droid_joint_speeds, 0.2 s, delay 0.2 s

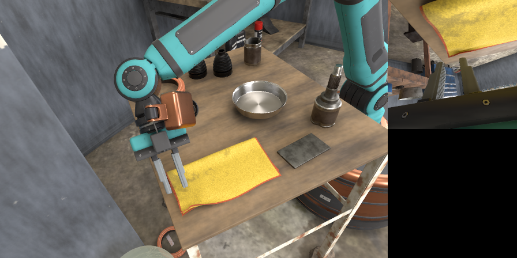R joints -24 24 84 44 72 -98, 765 481 864, -21 64 -74, -95 -30 0, 24. Camera 681 778 1297, 6 -72 -69, -99 4 -13

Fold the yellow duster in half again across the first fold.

[0.00, 0.02, 0.05, 0.02, -0.05, -0.05, 0.78]
